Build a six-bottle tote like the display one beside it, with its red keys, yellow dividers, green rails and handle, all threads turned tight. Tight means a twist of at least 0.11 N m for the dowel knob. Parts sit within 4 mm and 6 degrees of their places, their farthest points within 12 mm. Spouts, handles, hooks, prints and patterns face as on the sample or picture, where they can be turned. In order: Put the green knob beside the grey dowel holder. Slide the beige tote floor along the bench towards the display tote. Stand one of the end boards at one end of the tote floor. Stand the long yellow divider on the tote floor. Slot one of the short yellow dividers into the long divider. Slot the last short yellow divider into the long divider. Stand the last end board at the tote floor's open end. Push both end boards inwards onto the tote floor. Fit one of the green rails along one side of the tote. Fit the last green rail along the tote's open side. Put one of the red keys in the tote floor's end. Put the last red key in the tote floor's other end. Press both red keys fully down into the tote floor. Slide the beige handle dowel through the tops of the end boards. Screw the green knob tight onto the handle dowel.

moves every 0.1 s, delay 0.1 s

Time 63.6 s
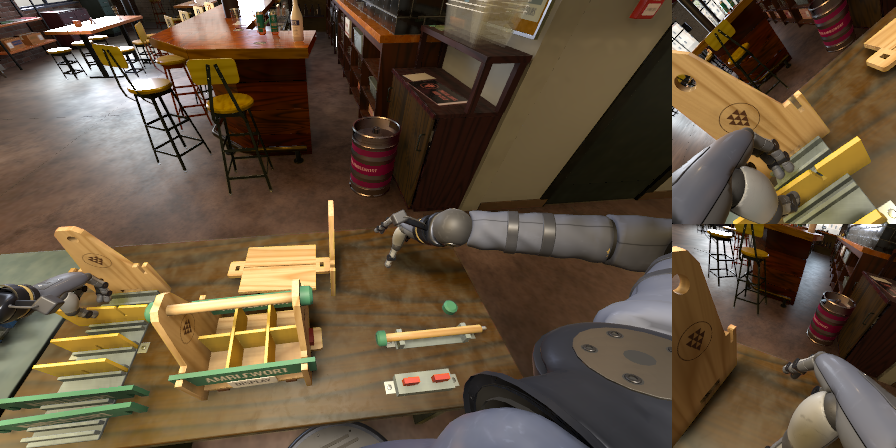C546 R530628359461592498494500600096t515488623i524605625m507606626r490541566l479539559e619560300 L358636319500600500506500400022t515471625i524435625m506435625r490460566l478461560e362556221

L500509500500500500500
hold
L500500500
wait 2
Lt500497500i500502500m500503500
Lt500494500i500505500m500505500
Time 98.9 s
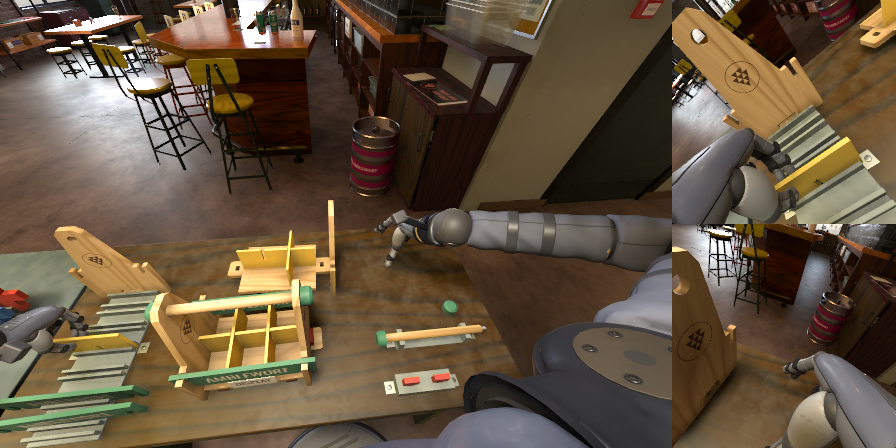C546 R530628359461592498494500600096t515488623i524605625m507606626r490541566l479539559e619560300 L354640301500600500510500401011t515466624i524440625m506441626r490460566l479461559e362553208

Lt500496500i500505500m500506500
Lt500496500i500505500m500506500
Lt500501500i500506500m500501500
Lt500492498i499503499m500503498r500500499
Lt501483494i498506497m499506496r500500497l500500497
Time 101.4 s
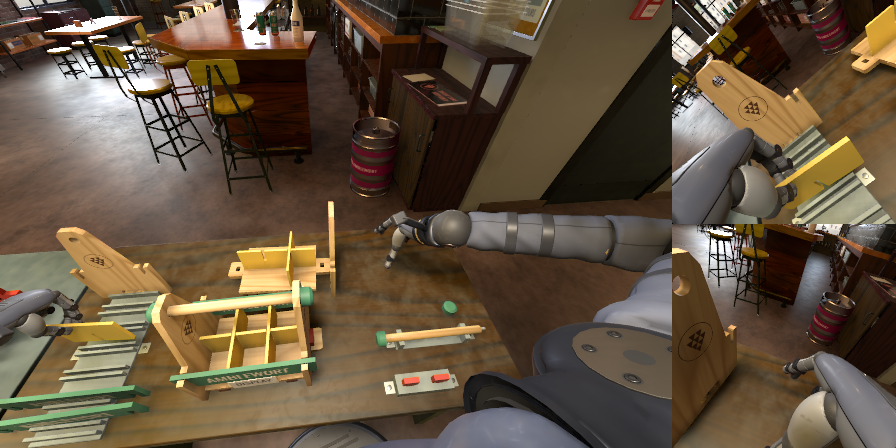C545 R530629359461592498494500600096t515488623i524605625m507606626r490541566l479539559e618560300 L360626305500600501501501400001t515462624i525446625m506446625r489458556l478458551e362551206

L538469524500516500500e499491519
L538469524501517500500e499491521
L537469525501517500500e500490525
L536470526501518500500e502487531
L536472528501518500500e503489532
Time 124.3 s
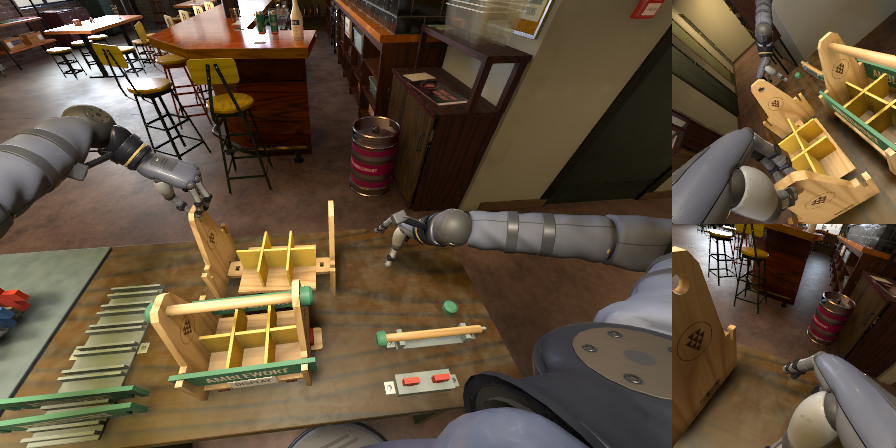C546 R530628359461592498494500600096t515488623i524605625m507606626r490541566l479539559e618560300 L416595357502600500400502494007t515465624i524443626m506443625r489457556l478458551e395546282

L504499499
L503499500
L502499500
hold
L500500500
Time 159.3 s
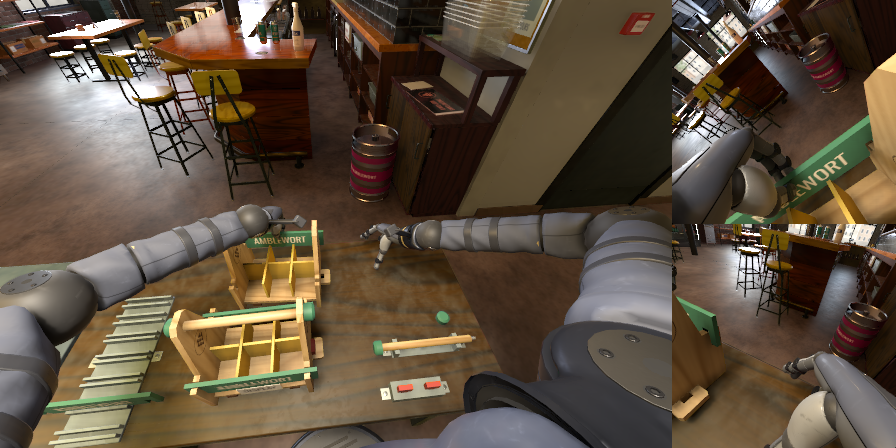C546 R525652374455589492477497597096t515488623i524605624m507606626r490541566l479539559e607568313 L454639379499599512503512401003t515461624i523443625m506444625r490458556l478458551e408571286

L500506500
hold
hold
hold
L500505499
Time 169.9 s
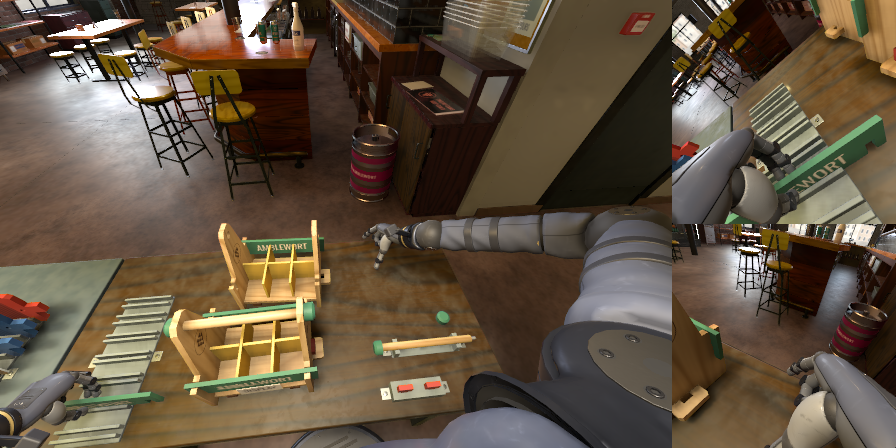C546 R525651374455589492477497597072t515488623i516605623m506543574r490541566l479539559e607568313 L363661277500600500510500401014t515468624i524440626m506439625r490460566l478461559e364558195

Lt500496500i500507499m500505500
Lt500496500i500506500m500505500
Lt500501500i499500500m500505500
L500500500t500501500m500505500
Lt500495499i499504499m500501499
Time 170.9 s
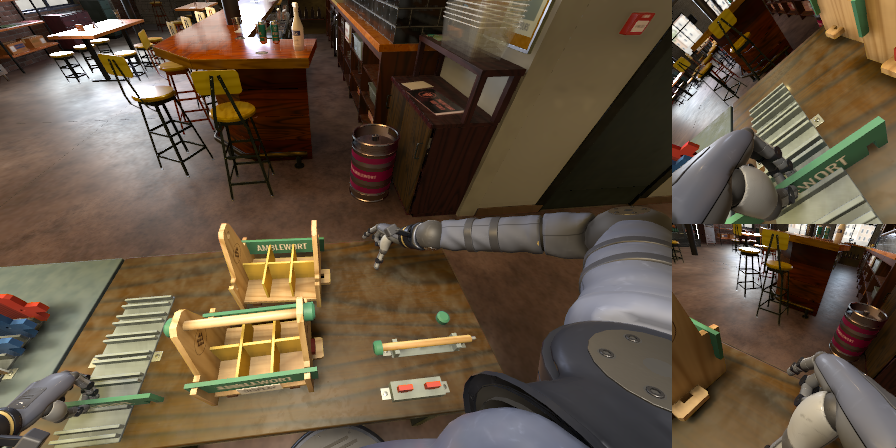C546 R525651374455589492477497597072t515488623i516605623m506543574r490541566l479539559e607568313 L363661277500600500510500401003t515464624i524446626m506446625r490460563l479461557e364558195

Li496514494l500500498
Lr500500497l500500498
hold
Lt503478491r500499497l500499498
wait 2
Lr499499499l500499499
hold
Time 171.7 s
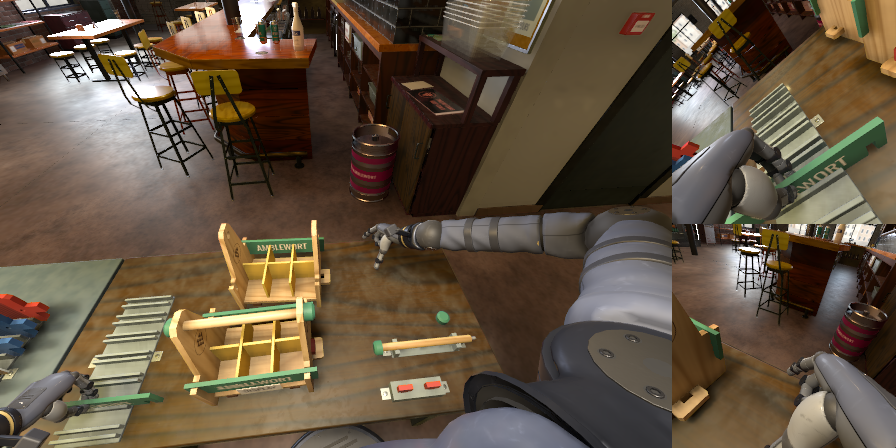C546 R525651374455589492477497597072t515488623i516605623m506543574r490541566l479539559e607568313 L363661277500600500510500401003t514464624i523446626m505446625r490459557l478459552e364558195

hold
Lr500499499l500499499
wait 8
L499486500
L500472503
L502466516
L504467531
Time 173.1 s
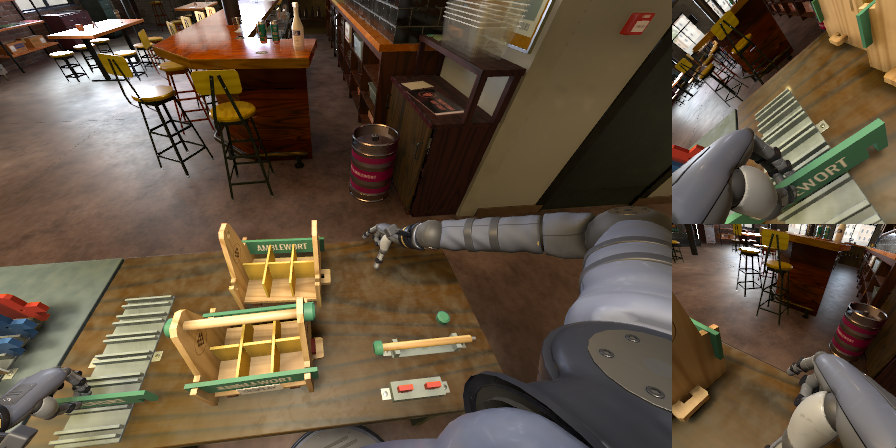C546 R525651374455589492477497597072t515488623i516605623m506543574r490541566l479539559e607568313 L363654278500600500511500401003t514464624i523446626m505446625r490458556l478458551e365556192

L507469543e494499521
L510471547500499499500e493498529
L514471547
L519470544500499500500
L525470541
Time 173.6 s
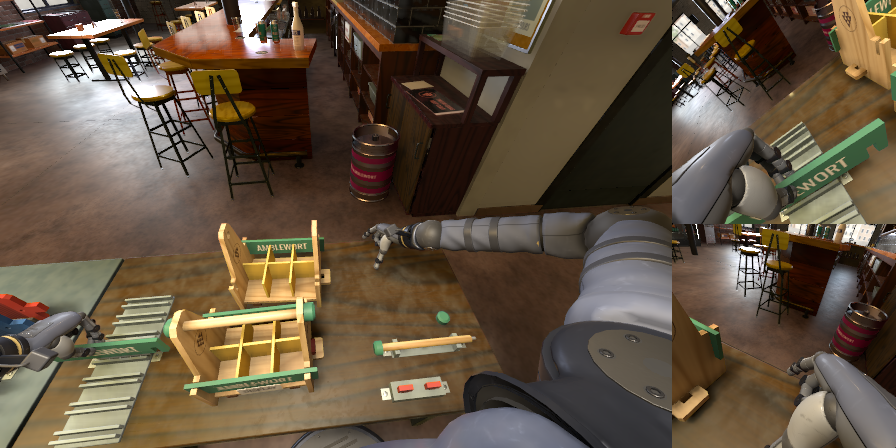C546 R525651373455589492477497597072t515488623i516605623m506543574r490541566l479539559e607568313 L368638300501600499511499401003t514464624i523446626m505446625r490458556l478458551e363555203

L530470538
L535472535i498515493m501509495r500499499
L539474532e501494535
L542477529
L546480526
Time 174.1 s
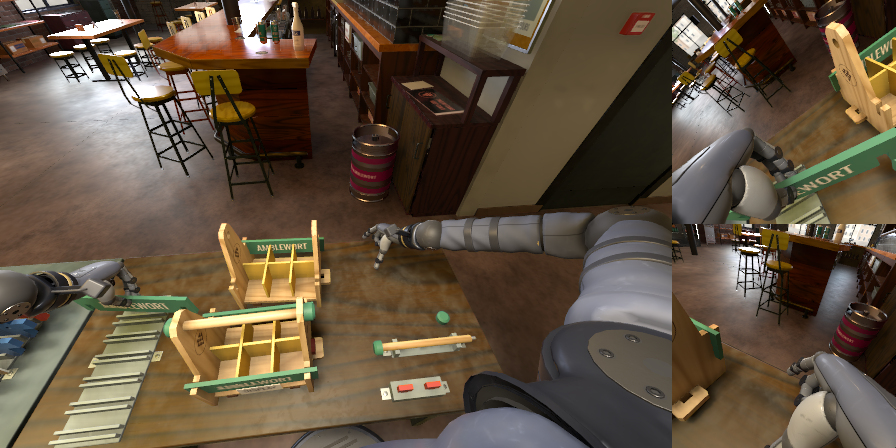C546 R525651374455589492477497597072t515488623i516605623m506543574r490541566l479539559e607568313 L386623320500600500512500401002t514464624i525448625m507445625r490457556l478458551e362553221

L549484523500501500500i495512495m498511495
L551488521e510498541
L553493518500501500500e512498541
L554497517500501500500e515501542
L555501515500501500500t505478491e518504542
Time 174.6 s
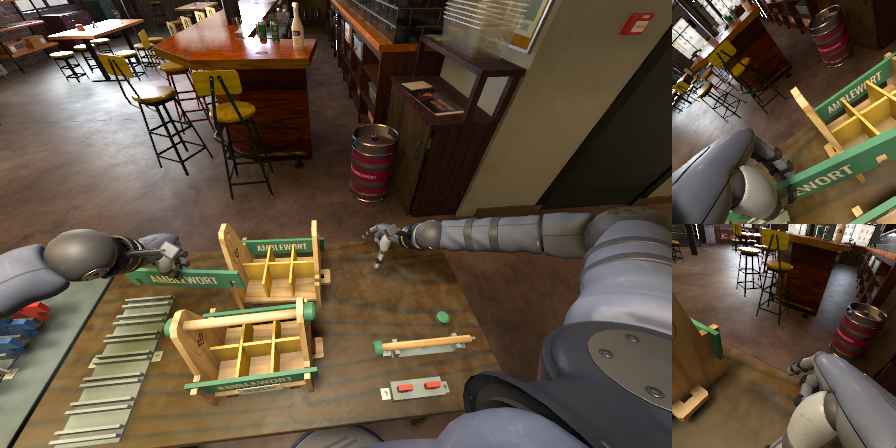C546 R525652374455589492477497597072t515488623i516605623m506543574r490541566l479539559e607568313 L413617332500600499510499401003t514464624i524448626m507445626r490457556l478458551e366552242

L555506513500502500500e522505543
L554511512e524507541
L553515511500501500500
L551517510501501500500
L547519508501502500500
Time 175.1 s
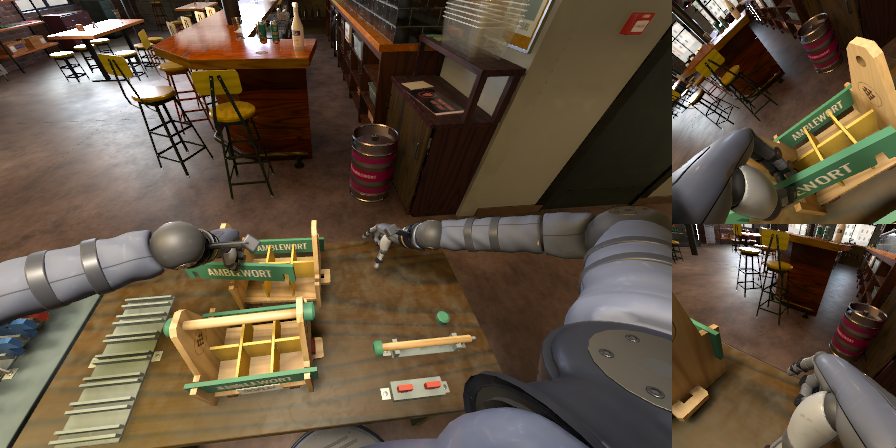C546 R525651374455589492477497597072t515488623i516605623m506543574r490541566l479539559e607568313 L442622339500600499508499400003t514464624i524447626m507445626r490457556l478458551e378556265

L537517507e526512525
L526513505500501500500
L513508502
L504503500
Lt506478491i496514493
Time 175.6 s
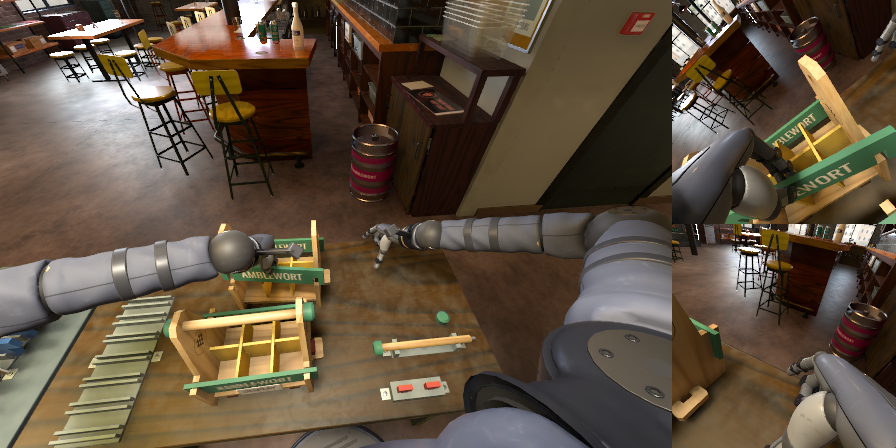C546 R525652374455589492477497597072t515488623i516605623m506543574r490541566l479539559e606568313 L456629342500600499506499400003t514464624i524447626m507445626r490457556l478458551e390562276

hold
hold
hold
hold
hold
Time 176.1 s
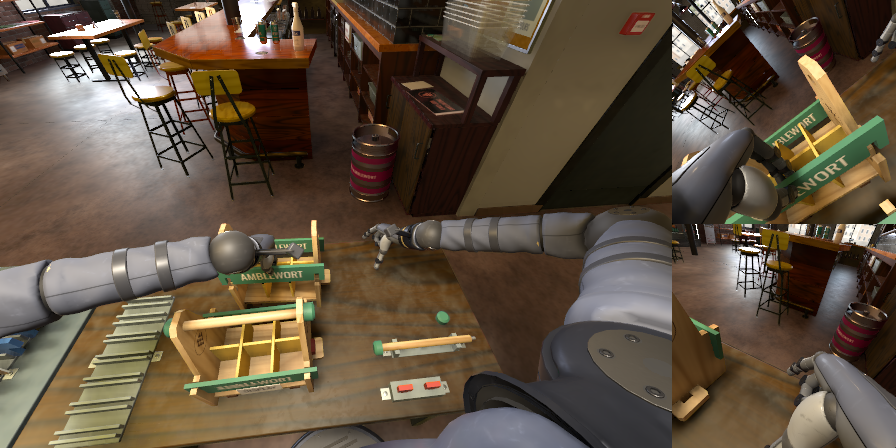C546 R525652374455589492477497597072t515488623i516605623m506543574r490541566l479539559e607568313 L456629342500600499506500400003t515464624i522446626m506446625r490457556l478458551e390562276

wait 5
L500503500502500500500
L500507500503501501500
L500509499
L500510499501500500500
L500511500t504478492i498515494m499509495
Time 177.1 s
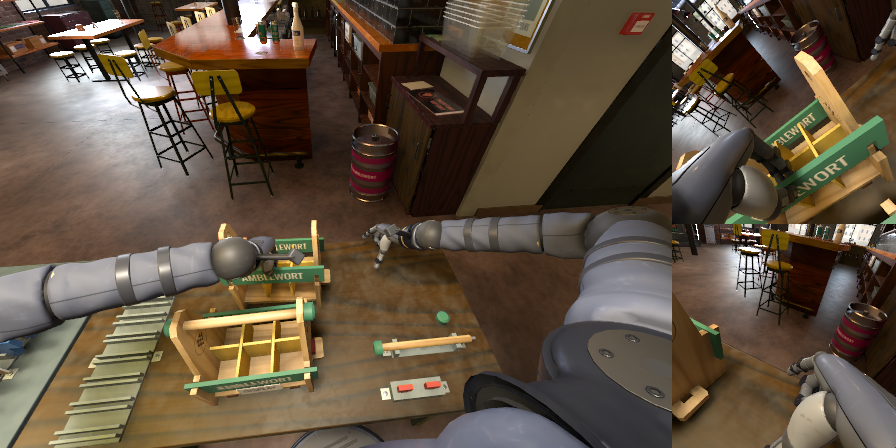C546 R525652374455589492477497597072t515488623i516605623m506543574r490541566l479539559e607568313 L456632342499600502505502400003t515464624i522446626m506446625r490457556l478458551e390564276

L500513500
L500514500
L499514500
L500512500
L500510499
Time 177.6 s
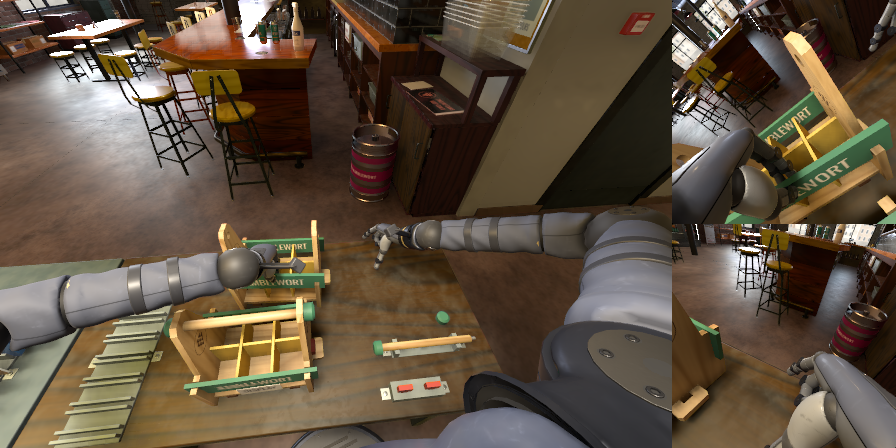C546 R525652374455589492477497597072t515488623i516605623m506543574r490541566l479539559e607568313 L456639342499600503505503400003t515464625i524447626m506446625r490457556l478458551e391569275

L500508499
hold
hold
hold
L499507499
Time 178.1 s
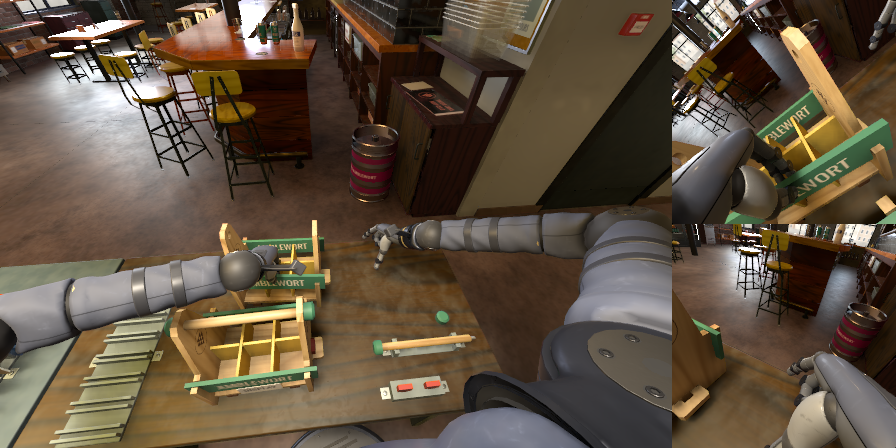C545 R525651374455589492477497597072t515488623i516605623m506543574r490541566l479539559e606568314 L456640343499600503505503400002t515464624i524447626m506446625r490457556l478458551e391570276

hold
hold
hold
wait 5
L499500499e500497501
L499493499e500493502
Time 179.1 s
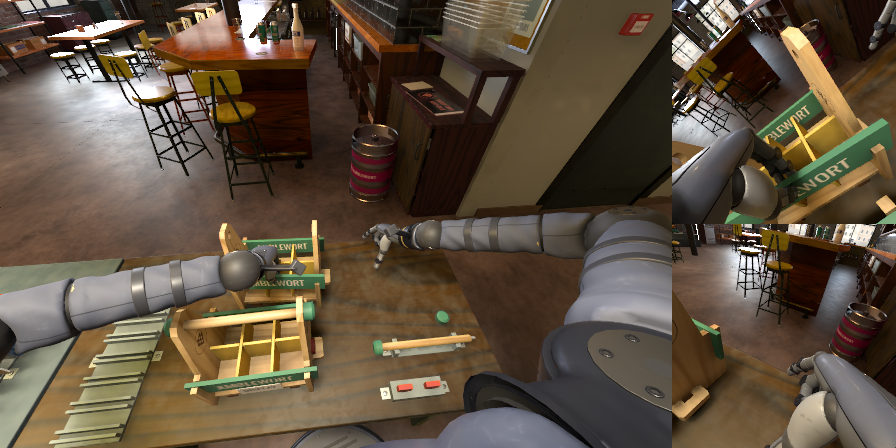C545 R525651374455589492477497597072t515488623i516605623m506543574r490541566l479539559e606568314 L456640342499600503505503400002t515464624i524447626m506446625r490457556l478458551e391570276

L500487500e498490501
L500482500e498489501
L500482499e498489501
L500484499
L500490500i496515493m499508496
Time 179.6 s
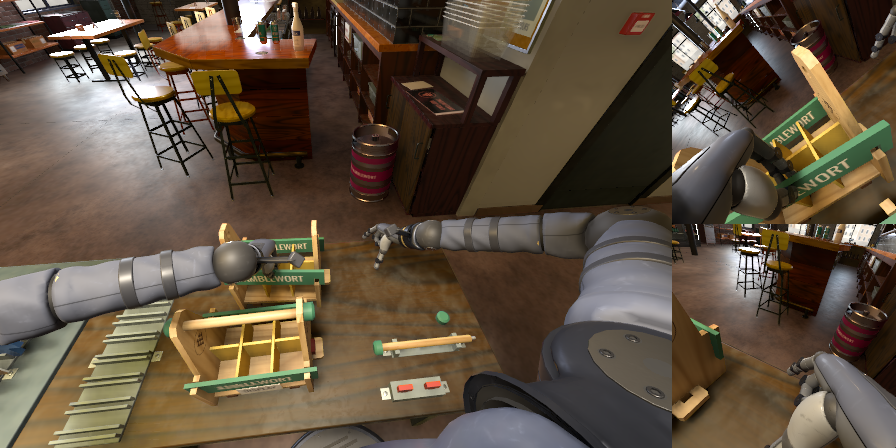C546 R525651374455589492477497597072t515488623i516605623m506543574r490541566l479539559e607568313 L456632342499600503506503400003t515464625i524447626m506446625r490457556l478458551e390565276

hold
hold
hold
hold
hold
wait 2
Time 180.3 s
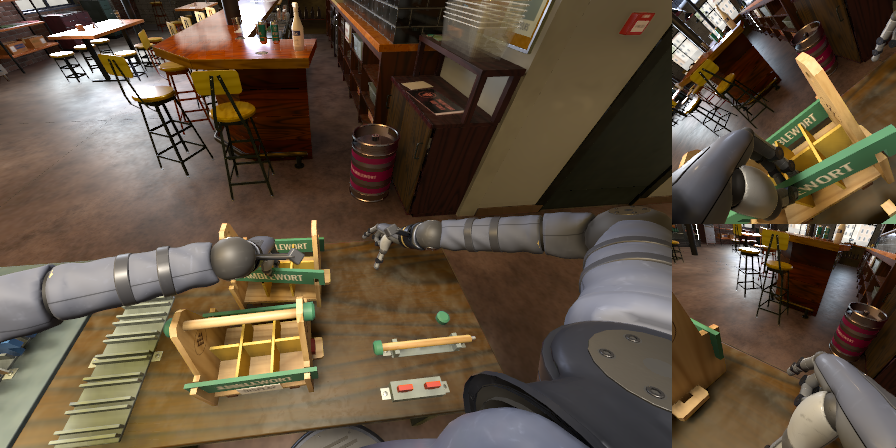C546 R525651374455589492477497597072t515488623i516605623m506543574r490541566l479539559e607568313 L456631342499600503506503400003t515465625i527449625m505446625r490457556l478458551e390564276

Lt505477491i493515493
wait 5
Li492516492m500508496
hold
hold
L500499500
L500498501499497500500
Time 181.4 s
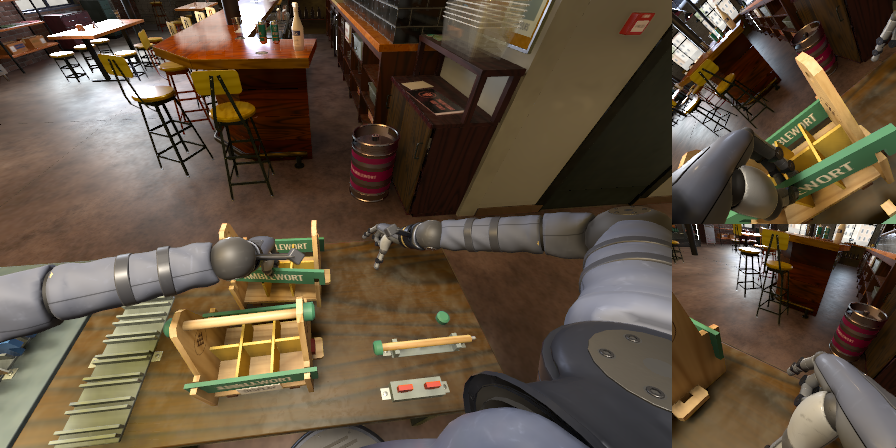C546 R525651374455589492477497597072t515488623i516605623m506543574r490541566l479539559e607568313 L456631342499600503506503400003t516465625i526449625m506446625r490457556l478458551e390564276

L500496501498493501500
L500495501498492501500
L500496501498493501500
L500498501499496501500
hold
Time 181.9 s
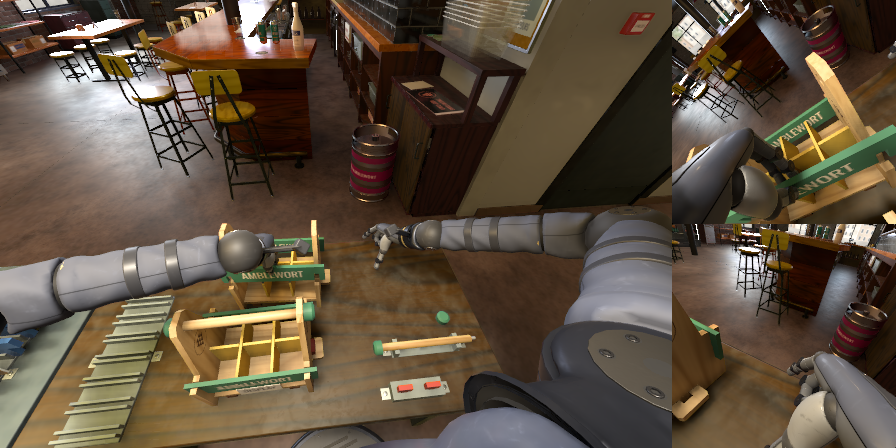C546 R525651374455589492477497597072t515488623i516605623m506543574r490541566l479539559e607568313 L456629342498600499516500401003t516465625i526449625m506446625r490457556l478458551e392563278

hold
Lt506476491
hold
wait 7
L500504499499499501500
L500508499
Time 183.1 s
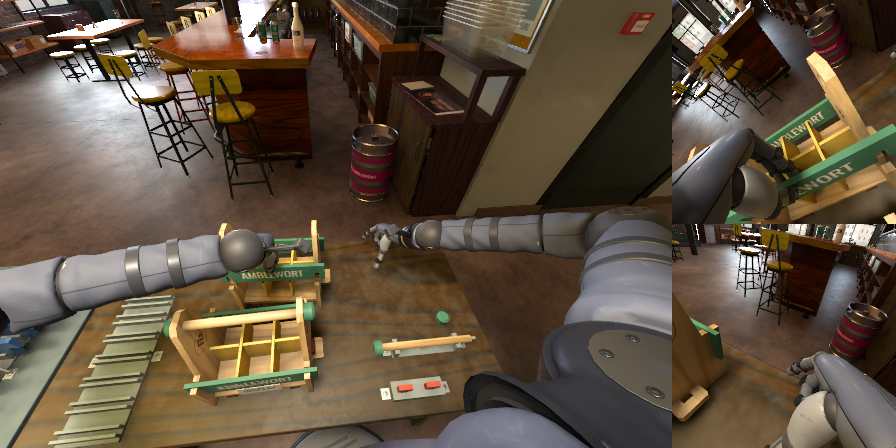C546 R525651374455589492477497597072t515488623i516605623m506543574r490541566l479539559e607568313 L456629342497600499517500401003t516465625i526449625m506446625r490457556l478458551e392563278

L500510499499500501500
L500509500
hold
hold
hold
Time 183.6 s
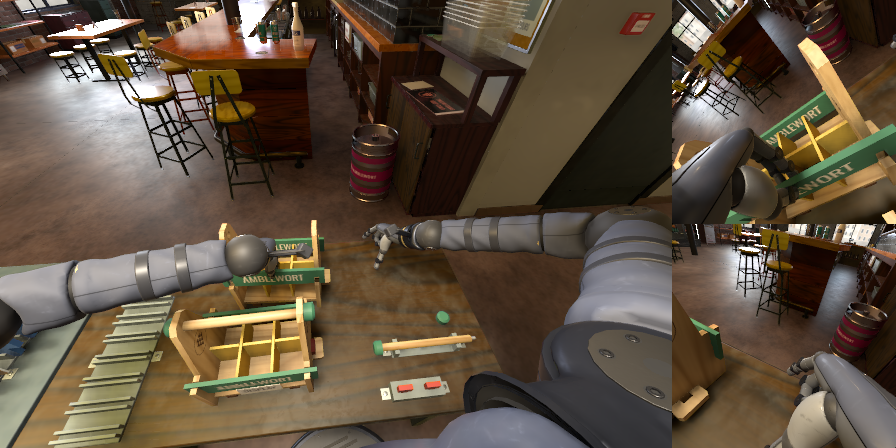C546 R525651374455589492477497597072t515488623i516605623m506543574r490541566l479539559e607568313 L456633342496600498517499402003t516465625i526449625m506446625r490457556l478458551e394566279

L500500499
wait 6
L500507500
L500514500
L500515500e502506500
L500511500e501503500
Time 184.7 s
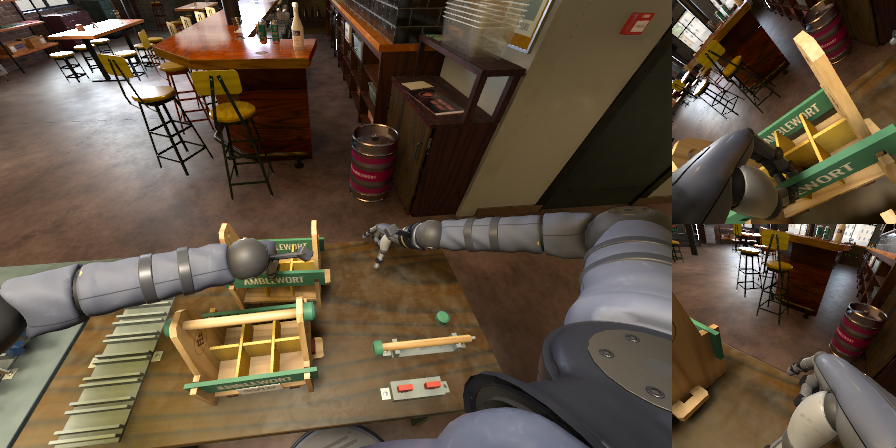C546 R525651374455589492477497597072t515488623i516605623m506543574r490541566l479539559e607568313 L456636342496600498517499402003t516465625i526449625m506446625r490457556l478458551e394567279

L500509500e501503500
L500507499
L500504499
hold
hold
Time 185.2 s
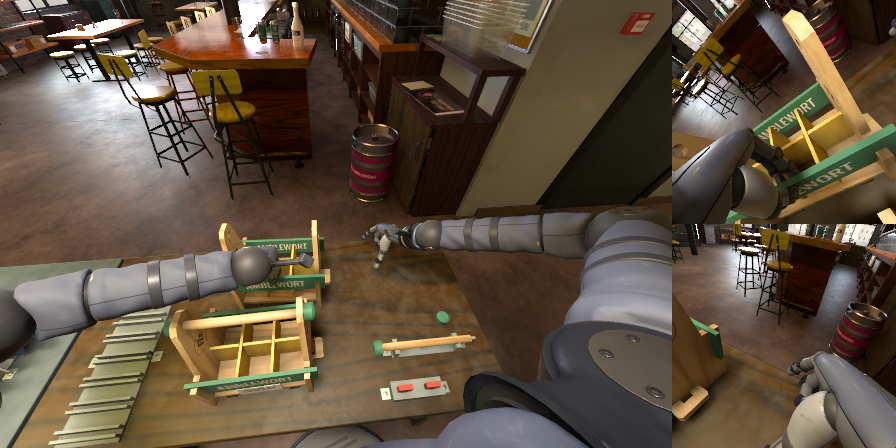C546 R525651374455589492477497597072t515488623i516605623m506543574r490541566l479539559e607568313 L456641342496600498517499402003t516465625i526449625m506446625r490457556l478458551e395569279

hold
Lt507476490
hold
hold
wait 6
L500506500
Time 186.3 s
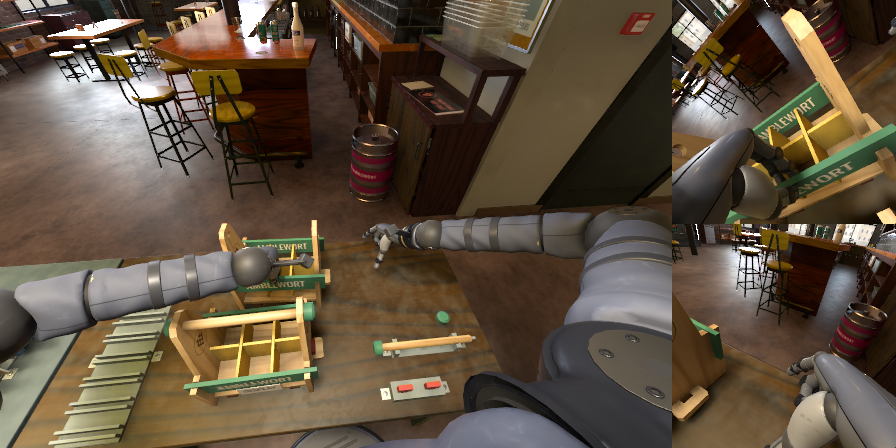C546 R525651374455589492477497597072t515488623i516605623m506543574r490541566l479539559e607568313 L456641342496600498517499402003t516465625i526449625m506446625r490457556l478458551e395569279

L500512500499500500500
L500514500
L500512500499500500500
L500507500
hold
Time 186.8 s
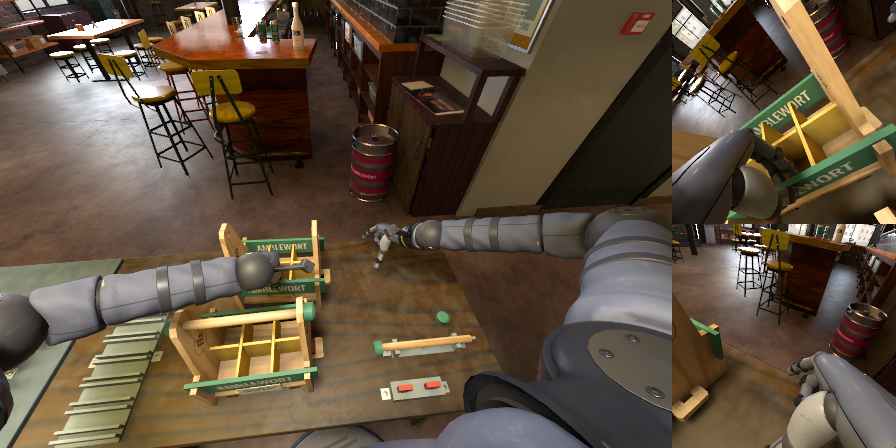C546 R525651374455589492477497597072t515488623i516605623m506543574r490541566l479539559e607568313 L456647342496600496517497402003t516465625i526449625m506446625r490457556l478458551e396572279

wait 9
Lt504483494i495511495m500506497
Lt501495499i498503499m500502499
Lt500501500i500499500m500499500
Lt500502500i501498500m500498500
Lt501503500i501497500m500496500
Lt501504500i501495500m500495500r500500501
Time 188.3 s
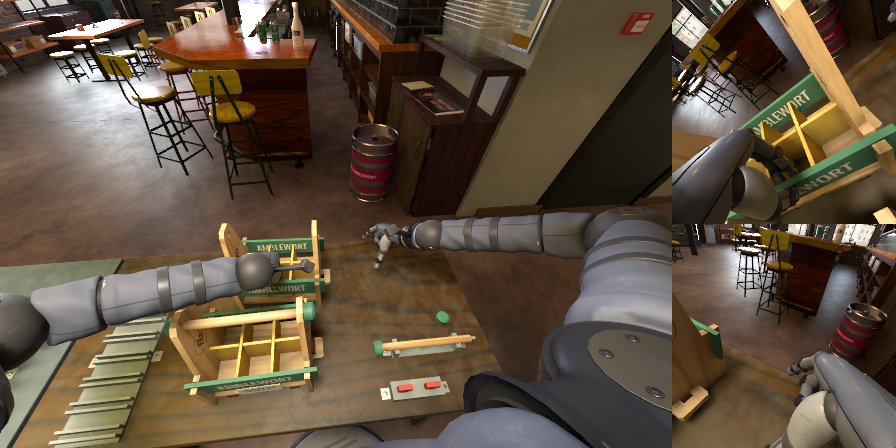C546 R525651374455589492477497597072t515488623i516605623m506543574r490541566l479539559e607568313 L456647342496600496517497402007t516467625i526447625m506444625r490457556l478458551e396573279

Lt500507500i499488500m500491500r500501502l500501501
Lt499503500r500502506l501502505
Li498493500r500501504l500502504
Li498498500r500501506l501501506
Lr500501505l500501504
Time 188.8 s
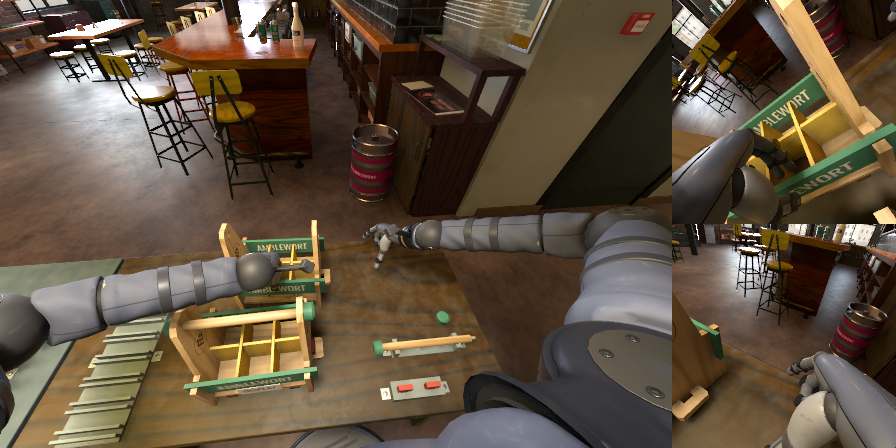C546 R525651374455589492477497597072t515488623i516605623m506543574r490541566l479539559e607568313 L456647342496600496517497402023t516472625i525435625m506435625r490459561l478460555e396573279

Lr500501505l501501504
Lr500500502l500500502
Lr500500501
hold
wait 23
L500487500
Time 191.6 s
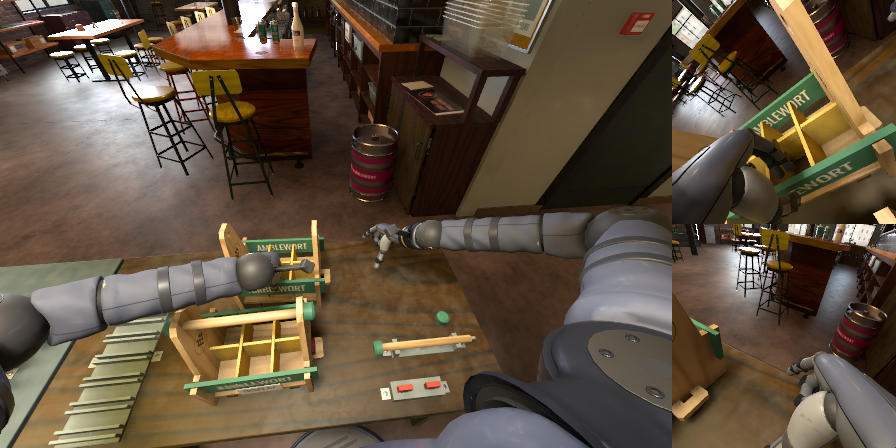C546 R525651374455589492477497597072t515488623i516605623m506543574r490541566l479539559e607568313 L456647342496600497517497402022t515472625i524435625m506434625r490460566l478461560e396573279

L500474498e495484501
L503464492e493478501
L506461484e493478500
L508459480e493480499
L509460479e493479499
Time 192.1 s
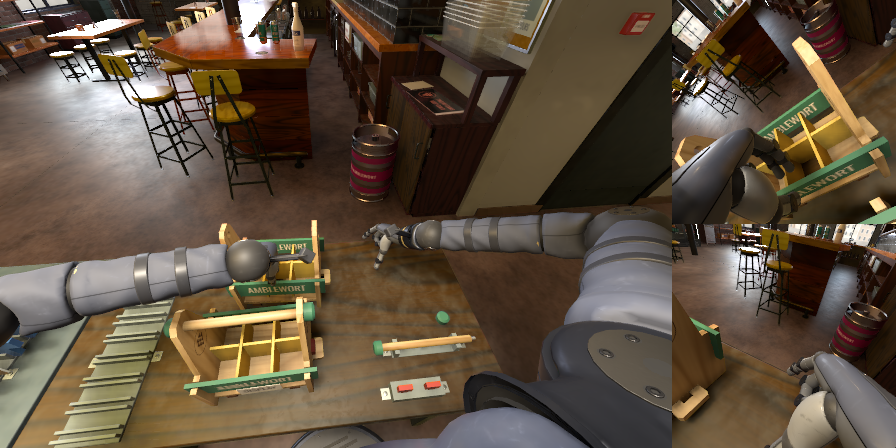C546 R525652374455589492477497597072t515488623i516605623m506543574r490541566l479539559e607568313 L458631338496600497517498402022t515472625i524435625m506434625r490460566l478461560e394565279

L508468481
L505477486
L503488493
L501496498
hold
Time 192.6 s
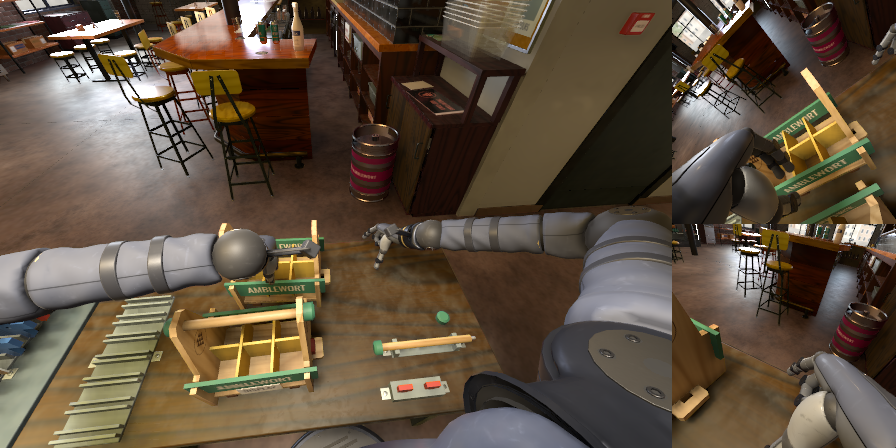C546 R525651374455589492477497597072t515488623i516605623m506543574r490541566l479539559e607567313 L461618331496600497517497402022t515472625i524435625m506434625r490460566l478461560e392557279

hold
hold
B500500498
B500500491
B500500479
R501500500 B500500466
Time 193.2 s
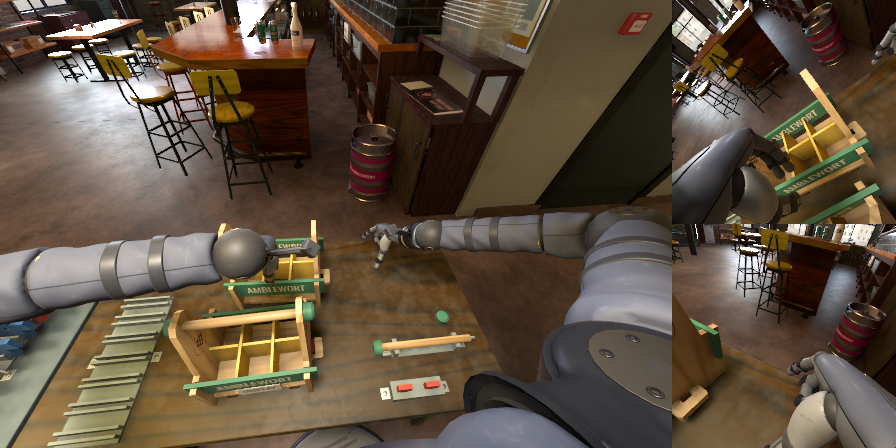C546 R525651374455589492477497597072t515488623i516605623m506543574r490541566l479539559e607568313 L461618331496600497517497402022t515472625i524435625m506434625r490460566l478461560e392557279

R502500500 L502500500 B500500455
R503500500 B500500445
B500500437
B500500430
L501500500 B500500426
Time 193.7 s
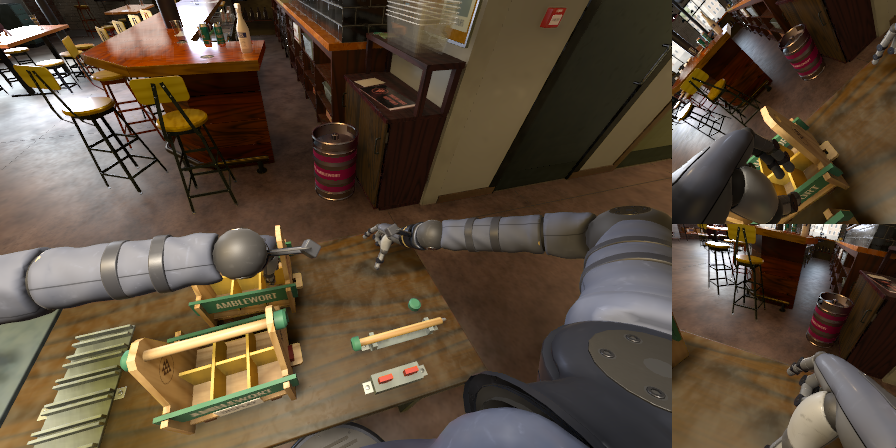C546 R525651374455589492477497597072t515488623i516605623m506543574r490541566l479539559e607567313 L461618331496600496517497402022t515472625i524435625m506434625r490460566l478461560e392557279

R501500499 B500500423
B500500422
B500500423
L500499499 B500500426
B500500432
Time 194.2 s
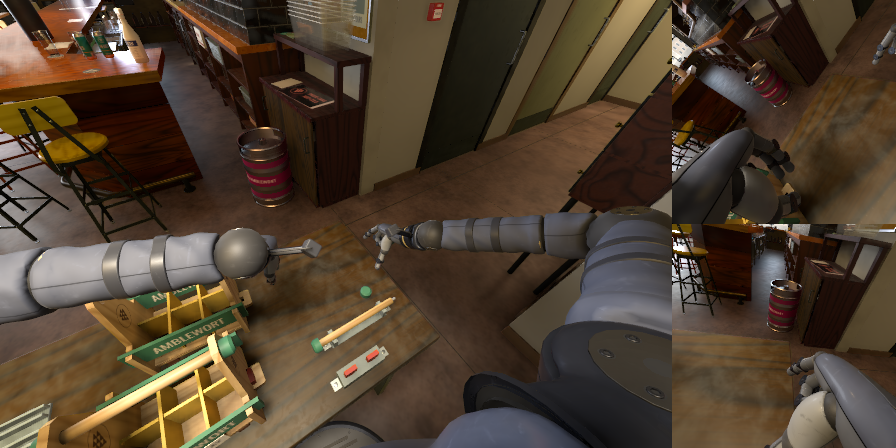C546 R525651373455589492477497597072t515488623i516605623m506543574r490541566l479539559e607567313 L461618331496600496517497402022t515472625i524435625m506434625r490460566l478461560e392557279

B500500439
R499499500 B500500449
R498499500 B500500459
L498500499 B500500470
B500500482
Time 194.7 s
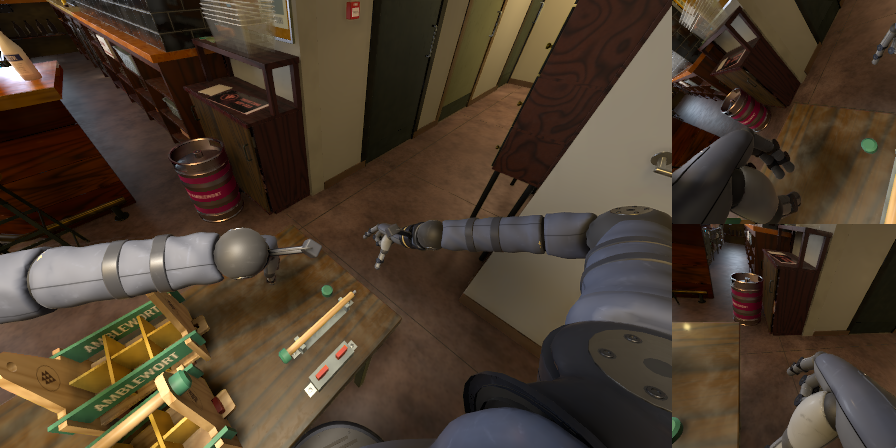C546 R525651374455589492478497597072t515488623i516605623m506543574r490541566l479539559e607567313 L461618331496600496517497402022t515472625i524435625m506434625r490460566l478461560e392557279

R498500500
L498500500
R498500500
hold
hold
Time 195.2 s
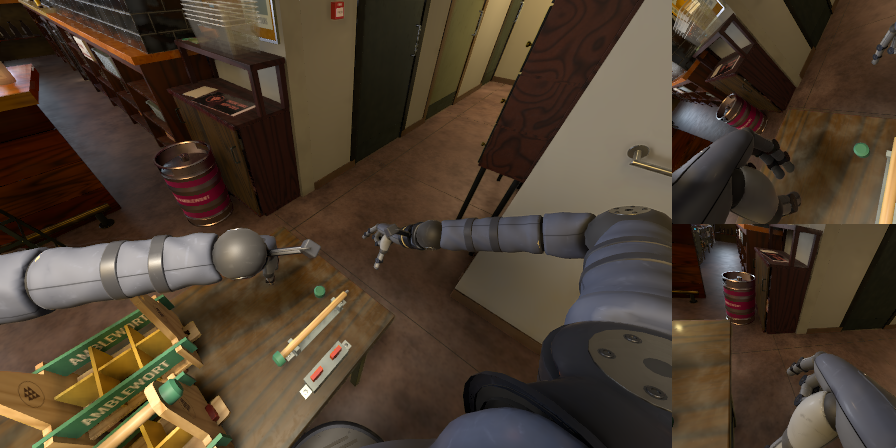C546 R525651374455589492477497597072t515488623i516605623m506543574r490541566l479539559e607568313 L461618331496600496517497402022t515472625i524435625m506434625r490460566l478461560e392557279

hold
hold
hold
hold
hold
Le502483503
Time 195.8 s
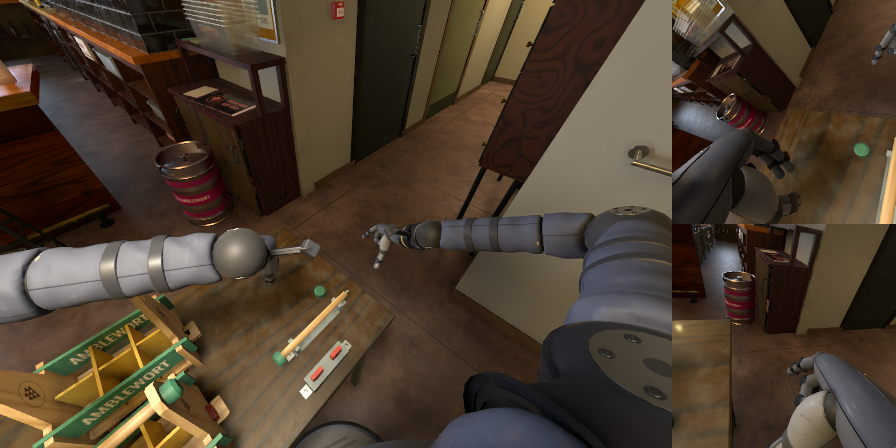C546 R525651374455589492477497597072t515488623i516605623m506543574r490541566l479539559e607568313 L461618331496600496517497402022t515472625i524435625m506434625r490460566l478461560e392557279

Le506467505
Le509458506
Le513456506
Le516457505
Le519458504
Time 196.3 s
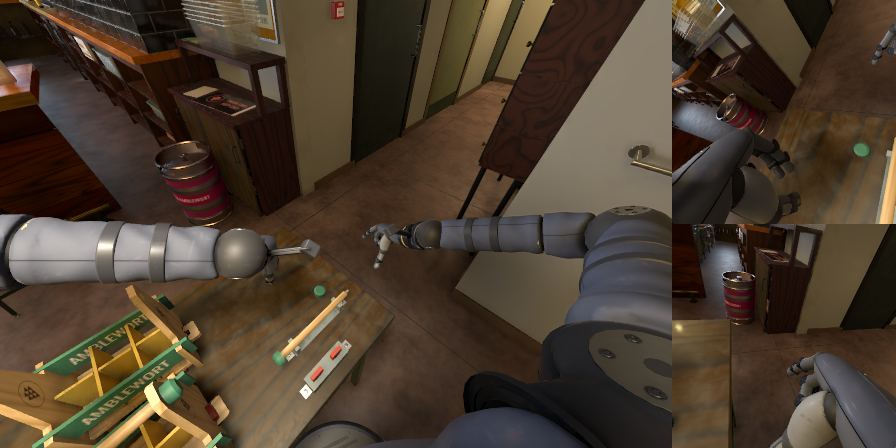C546 R525651374455589492477497597072t515488623i516605623m506543574r490541566l479539559e607568313 L461618331496600497517497402022t515472625i524435625m506434625r490460566l478461560e395541281

Le523459503
Le527460502
Le530462501
Le525471500
hold
